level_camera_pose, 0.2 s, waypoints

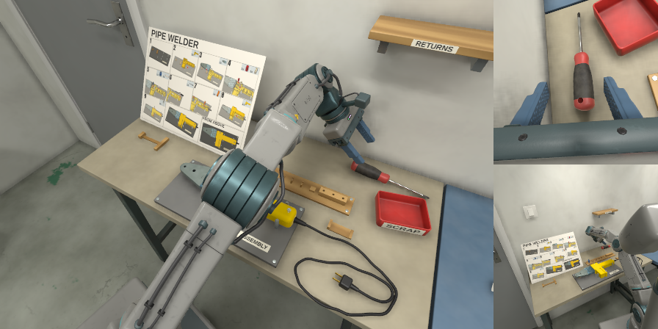R 290 491 492, 65 71 -26, -55 20 -81, 66. Camera 567, -2 74 67, 100 3 0
R572623373565571474445520419066

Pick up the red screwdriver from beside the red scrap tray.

R574627373564571472445518419047
